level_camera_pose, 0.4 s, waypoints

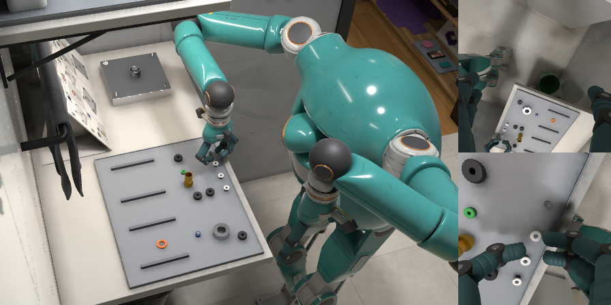R 43 1307 1181, 0 100 1, 73 -1 68, 17, tips 0 -18 129, 12 17 131, -12 16 130. L 222 1030 727, 1 100 0, -76 1 -65, 126, tips 0 75 145, 12 -74 147, -12 -74 147. Base. Camera 1350, 5 74 68, 100 -6 0
R511827545500600501573499568017t500500500i500500500m500500500 L556758432501600500424501435126t500500500i500500500m500500500 B500500500

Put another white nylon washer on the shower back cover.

R511834545500600500573500568018t500501500 L555758432
